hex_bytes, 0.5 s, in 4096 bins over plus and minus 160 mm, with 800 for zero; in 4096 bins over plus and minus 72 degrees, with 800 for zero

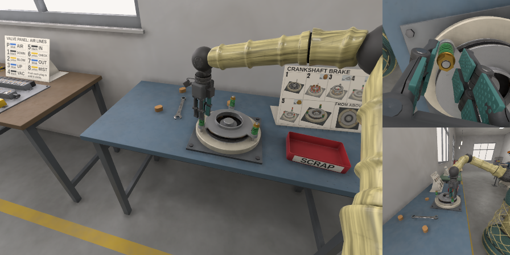R 47 461 683, 1 100 -1, 66 0 75, 31. Base. Camera 608, 0 62 78, 100 0 0

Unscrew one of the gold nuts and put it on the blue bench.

80480680480A801D77B8D800800800
